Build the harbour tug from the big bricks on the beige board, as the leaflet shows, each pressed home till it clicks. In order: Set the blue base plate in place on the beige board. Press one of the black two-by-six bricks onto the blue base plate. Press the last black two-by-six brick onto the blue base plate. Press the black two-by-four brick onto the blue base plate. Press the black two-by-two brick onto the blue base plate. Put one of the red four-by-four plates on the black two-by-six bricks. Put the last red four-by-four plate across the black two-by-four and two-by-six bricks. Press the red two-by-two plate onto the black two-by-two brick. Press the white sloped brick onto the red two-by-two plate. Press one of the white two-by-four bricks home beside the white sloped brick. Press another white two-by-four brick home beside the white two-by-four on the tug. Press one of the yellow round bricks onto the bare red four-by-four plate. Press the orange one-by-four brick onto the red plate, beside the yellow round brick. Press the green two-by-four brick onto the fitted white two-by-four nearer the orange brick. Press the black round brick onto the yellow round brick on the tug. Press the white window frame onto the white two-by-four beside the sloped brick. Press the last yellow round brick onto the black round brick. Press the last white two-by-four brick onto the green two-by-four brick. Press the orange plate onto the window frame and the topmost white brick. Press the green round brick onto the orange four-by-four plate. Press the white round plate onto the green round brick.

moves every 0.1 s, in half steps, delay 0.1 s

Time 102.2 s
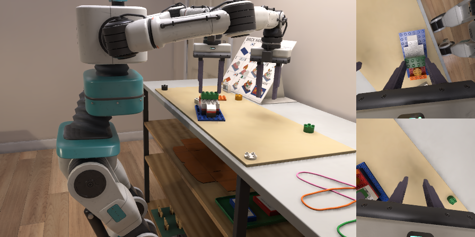C517 R581566533500600500584500446045e540498470 L531564540499600500400499499057e502496609

L500524500
L500532500
L500534500500500500500
hold
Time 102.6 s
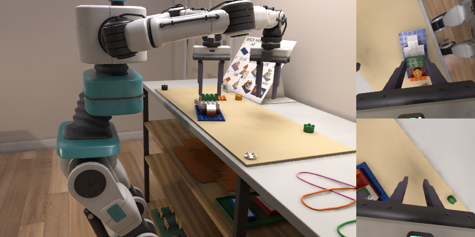C517 R581565533500600500584500446045e540498470 L531565540500600500400500499057e502497609

hold
hold
L500514500e500500500
L500502500499500502513e499492497
L500500500e499498502
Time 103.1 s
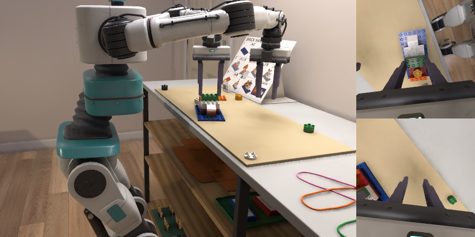C517 R581566533500600500584500446045e540498470 L531565540501600500400501499057e502497609

hold
L500500500
hold
hold
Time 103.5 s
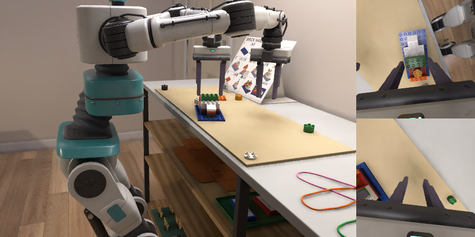C517 R581566533500600500584500446045e540498469 L531565540500600500400500499070e502496609

L499496502
L495480511500502500500
L489466526500506500476
L473472562500514500500
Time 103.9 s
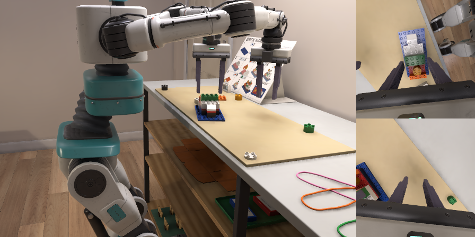C517 R581566533500600500584500446045e540498470 L530562542500600500400500501070e501495611

L458486595500520500500
L453496613500522500500e444500604
L450502614501524503500e434502600
L450506614501526503500
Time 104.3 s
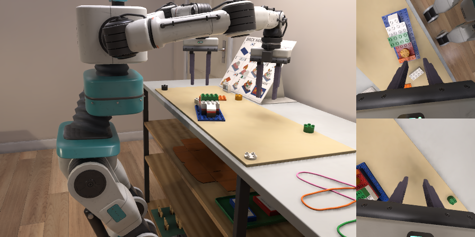C517 R581566533500600500584500447045e540498470 L523559559501600499401501513046e492494629

L450508614502526501500
L449510615502524501500
L450512614501524503500
L450512614501524503500e393520565
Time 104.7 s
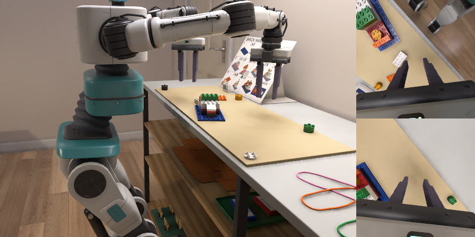C517 R581566533500600501584500446045e540498469 L512561584501600499405501532046e474499650

L450512614502524501500e384520556
L450514614502524501500e383524543
L451516612502524501500e382524531
L451516612502526501500
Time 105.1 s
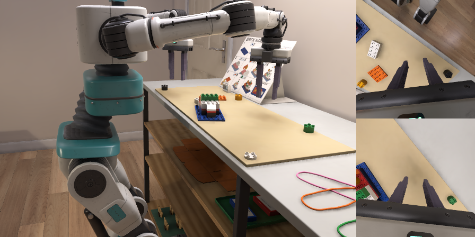C517 R581566533500600500584500446045e540498469 L500564612500600499414501551046e448504663

L453516613502526501500
L455516607502524501500
L458516597502520501500
L467516575502516501500
